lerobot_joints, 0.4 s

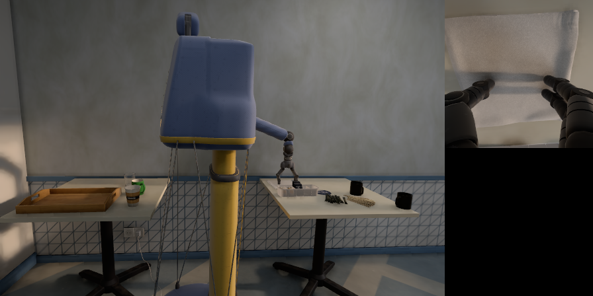R joints -59 47 -103 55 68 -11 -88, -688 -600 24, -1 0 -100, -100 8 1, 96, tips 0 -60 177, 15 58 179, -15 59 179. Torso joints 884. Camera -34 1252 566, -7 -99 -15, -100 7 2
{"j1.pos": -59.4, "j2.pos": 47.5, "j3.pos": -102.5, "j4.pos": 54.8, "j5.pos": 68.5, "j6.pos": -10.6, "j7.pos": -88.1, "grip.pos": 63, "thumb_x.pos": 0.0, "thumb_y.pos": -60.2, "thumb_z.pos": 177.4, "index_x.pos": 15.2, "index_y.pos": 58.4, "index_z.pos": 178.8, "middle_x.pos": -15.2, "middle_y.pos": 58.9, "middle_z.pos": 178.7, "t1.pos": 884.3}

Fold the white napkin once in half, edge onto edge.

{"j1.pos": -57.8, "j2.pos": 49.8, "j3.pos": -105.3, "j4.pos": 61.8, "j5.pos": 69.9, "j6.pos": -13.5, "j7.pos": -103.3, "grip.pos": 44, "thumb_x.pos": 0.0, "thumb_y.pos": -45.0, "thumb_z.pos": 176.5, "index_x.pos": 15.2, "index_y.pos": 40.3, "index_z.pos": 178.1, "middle_x.pos": -15.2, "middle_y.pos": 40.8, "middle_z.pos": 178.1, "t1.pos": 884.5}
